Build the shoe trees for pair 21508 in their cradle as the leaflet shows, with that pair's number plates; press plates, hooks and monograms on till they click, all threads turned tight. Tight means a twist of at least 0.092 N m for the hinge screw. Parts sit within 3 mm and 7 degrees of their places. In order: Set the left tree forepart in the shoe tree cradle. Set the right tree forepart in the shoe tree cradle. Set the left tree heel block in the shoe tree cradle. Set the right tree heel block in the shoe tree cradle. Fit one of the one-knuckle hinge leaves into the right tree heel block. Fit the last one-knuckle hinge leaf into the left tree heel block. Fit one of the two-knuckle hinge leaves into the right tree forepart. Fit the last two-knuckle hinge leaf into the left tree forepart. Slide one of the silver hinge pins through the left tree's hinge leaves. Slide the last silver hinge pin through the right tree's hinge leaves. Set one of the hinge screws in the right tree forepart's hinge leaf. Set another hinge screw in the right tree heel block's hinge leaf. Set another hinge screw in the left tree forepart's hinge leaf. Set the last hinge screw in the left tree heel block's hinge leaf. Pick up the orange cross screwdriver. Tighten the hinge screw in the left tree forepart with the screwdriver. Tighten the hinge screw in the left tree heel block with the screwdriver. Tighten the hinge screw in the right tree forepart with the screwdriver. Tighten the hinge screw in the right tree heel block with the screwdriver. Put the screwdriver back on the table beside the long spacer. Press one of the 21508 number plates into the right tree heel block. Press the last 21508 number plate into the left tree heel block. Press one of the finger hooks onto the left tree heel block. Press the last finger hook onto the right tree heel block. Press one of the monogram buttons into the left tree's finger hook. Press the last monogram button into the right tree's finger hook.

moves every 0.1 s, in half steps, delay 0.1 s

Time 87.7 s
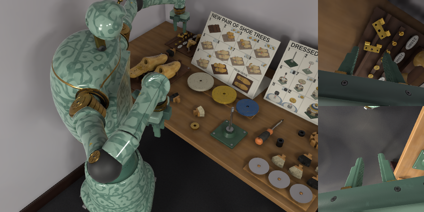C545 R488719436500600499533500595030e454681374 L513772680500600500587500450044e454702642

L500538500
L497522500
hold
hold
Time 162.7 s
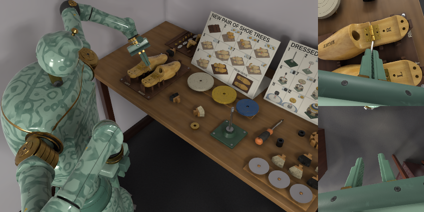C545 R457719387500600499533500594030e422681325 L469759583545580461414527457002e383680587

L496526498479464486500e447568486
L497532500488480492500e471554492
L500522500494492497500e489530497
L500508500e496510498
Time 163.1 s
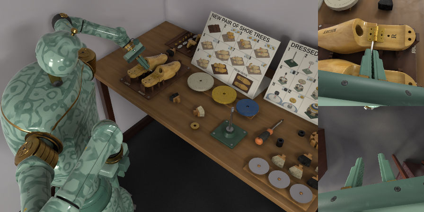C545 R456719386500600499533500594030e422681325 L468765582562569463431525432002e372694585

hold
hold
hold
hold
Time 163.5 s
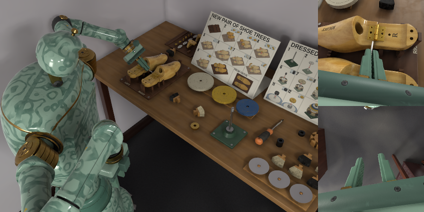C545 R457719386500600499533500594030e422681325 L468766582563568463432525431002e372696584

L499500499501498501500
L500502494503498503500
L500504492503498503500
L500504492
L499502496501500501500
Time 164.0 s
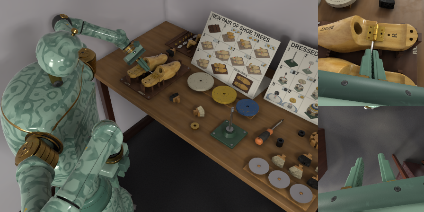C545 R457719386500600499533500594030e422681325 L468766581562570465433525431002e372694585

L502500496
L506500495
L509500492
L508500490
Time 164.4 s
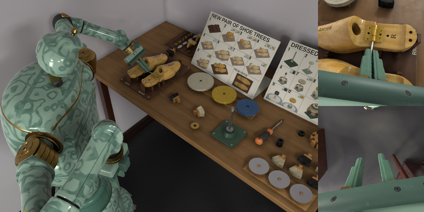C545 R457719386500600499533500594030e422681325 L469767580562570465432525431002e373693585

L508500490
L507498493
L507498493
L508500490
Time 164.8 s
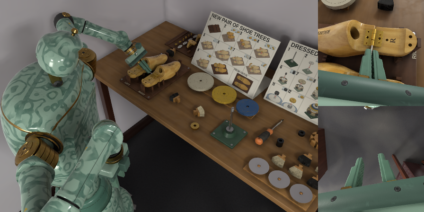C545 R457719386500600499533500594030e422681325 L471767578562571465432525431002e375693586

L508500490
L506498495
hold
hold
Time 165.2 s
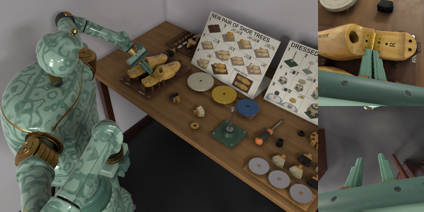C545 R457719386500600499533500594030e422681325 L472767577562571465432525431002e376692586

hold
L500500500500500500510
hold
hold
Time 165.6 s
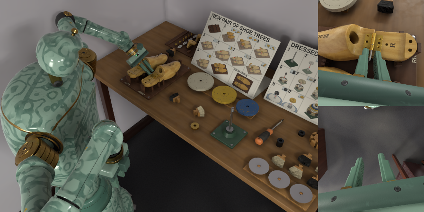C545 R457719386500600499533500594030e422681325 L472767577562570465432525431012e377692586

hold
L494494503
L487486506
L484482509504498504500
L487486506509496519500
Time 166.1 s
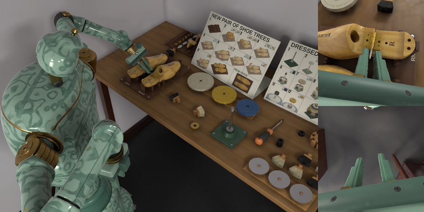C545 R457719387500600499533501594030e422681325 L471765578562571466433525431012e375692586

L491494502515494535500e554418505
L492504500522494548500e585406507
L490508501527492556500
L489508502528492561500e616426500
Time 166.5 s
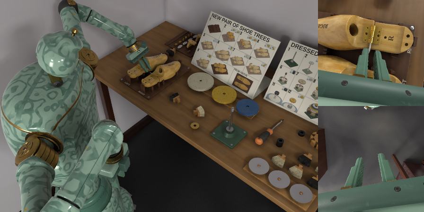C545 R457719387500600499533501594030e422681325 L468764579541589479430515431012e384676586

L487508501526492558500e605458499
L490504504523492546500e584480500
L491500502517494533500e559492500
L494498503509496519500e530500500
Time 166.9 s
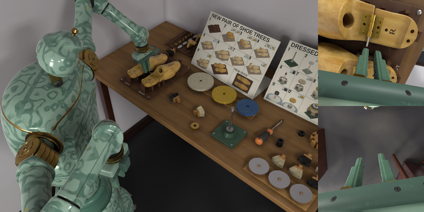C545 R457719386500600499533501594030e422680325 L466765580505600498430502429012e406665586

hold
hold
hold
L500502500
L500506500
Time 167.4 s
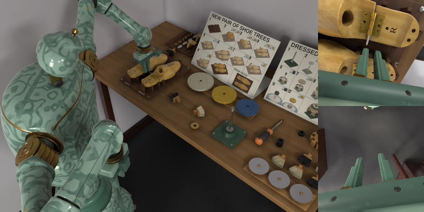C545 R457719386500600499533500594030e422681325 L466765580500600500431500428012e410665586

L501508501499502499500
L500510503499504499500
L501508501
L501506499
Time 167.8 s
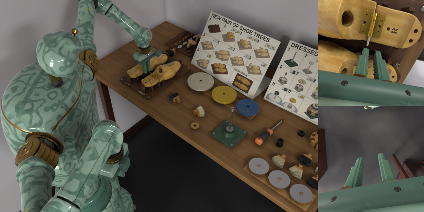C545 R457719386500600499533500594030e422681325 L466767580500600500430500429012e410667586

L503502497
L505500493
L506500492
L507500493
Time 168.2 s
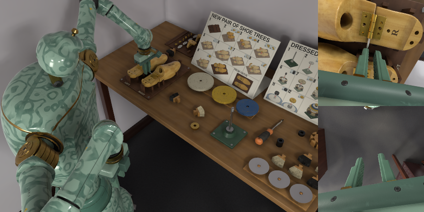C545 R457719386500600499533500594030e422681325 L467768580500600500430500429012e411667587

L506500495
L503498494
L503498494
L504500496
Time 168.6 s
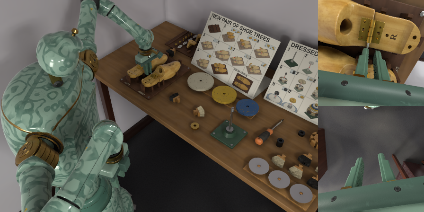C545 R457719387500600499533501594030e422681325 L468768578500600500430500429012e412668587

L504500496
L504498496
L503498494
L505500493
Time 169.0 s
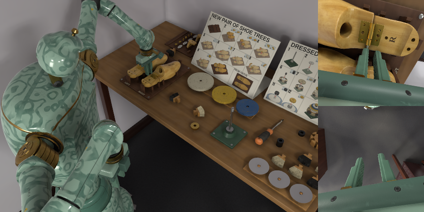C545 R457719387500600499533501594030e422681325 L469768577500600500430500429012e413668587

L505500493
L500500500500500500500
hold
hold
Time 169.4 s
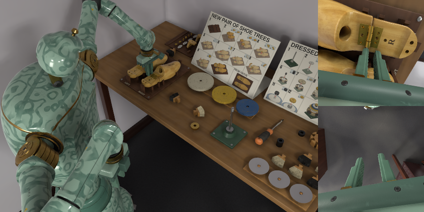C545 R457719386500600499533500594030e422681325 L470768577500600500430500429012e413669587

hold
hold
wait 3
L500498497
hold
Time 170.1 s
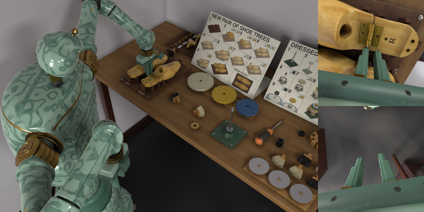C545 R457719386500600499533500594030e422681325 L469768577500600500430500429012e413669587

L503498497
hold
hold
hold
L497494503
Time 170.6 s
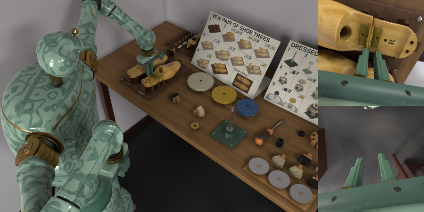C545 R457719386500600499533500594030e422681325 L470768577500600500430500429012e414669587

L496484504
L498466504
L503448506499500501504
L507432507
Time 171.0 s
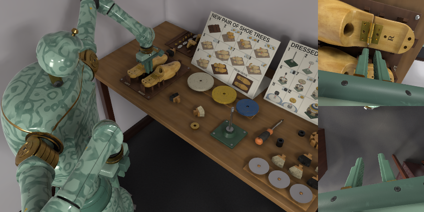C545 R457719387500600499533501594030e422681325 L469763577500600500430500429012e412666586

L508424509
L508430509e481474485
L505444506e485484489
L503470503
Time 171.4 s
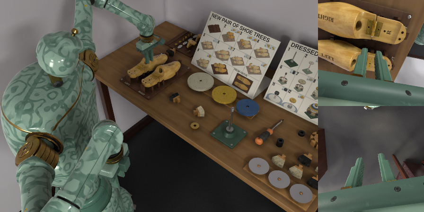C545 R457719386500600499533501594030e422681325 L471748579500600499430499429016e408660583

hold
hold
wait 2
L500498503
L502498511500506497500
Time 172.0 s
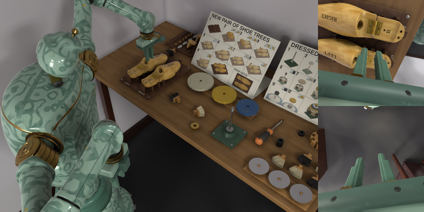C545 R457719386500600499533500594030e422681325 L471746579499600499430499429016e407659582

L507498526502514496500
L513496545502522493500e486530518
L517496563502530493500e485546525
L518500576503540492500e485558528
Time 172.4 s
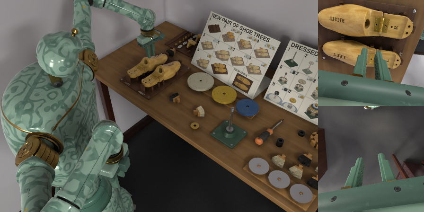C545 R457719386500600499533500594030e422681325 L474745586503600500422502438016e406662584

L517506584503548492500e490564528
L516512591505556493500e496572528
L516520591506562495500e507576526
L516526586506566497500e520580522
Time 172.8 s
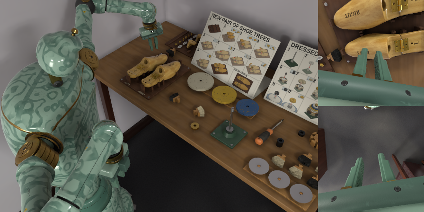C545 R457719386500600500533500594030e422681325 L477747604508600499405507470016e404675590

L515528579507570502500e532574517
L515526567508572503500e538566512
L519524556507570505500e544558506
L518518546505566506500e548546502
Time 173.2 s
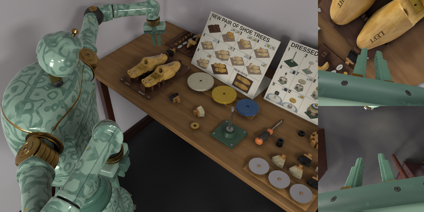C545 R457719387500600499533500594030e422681325 L481753620506600498402507521016e409691594

L518512538505562506500e548530499
L517506531505554506500e543520496
L515500522504544504500e537514496
L511496515504534504500
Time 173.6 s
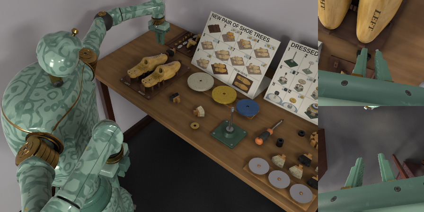C545 R457719387500600499533500594030e422681325 L485755627501600499420502560016e420698593

L505496509503520503500
L501498504501508501500
hold
hold
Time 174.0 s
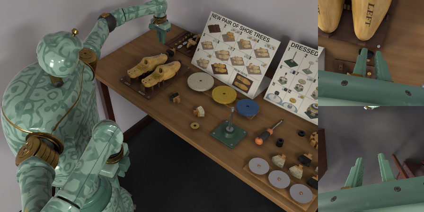C545 R457719386500600499533500594030e422681325 L486755629499600499428500570016e424700593

B501501500
B504507500
B509516500
B515526500
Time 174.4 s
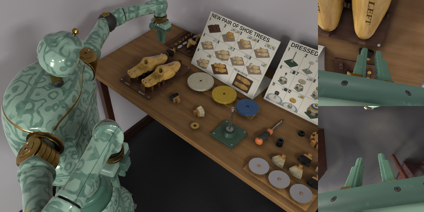C545 R458719388501600500533500594030e423681326 L487754630500600500428500570016e425700594

B520535500
B524542500
B527547500
B528548501
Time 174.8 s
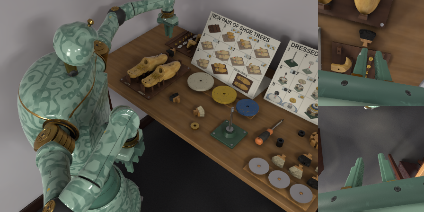C545 R469719402500600499533500594030e433681339 L498755645500600500428500570016e434700607

B528548501
B525544500
B523539500
B518531500
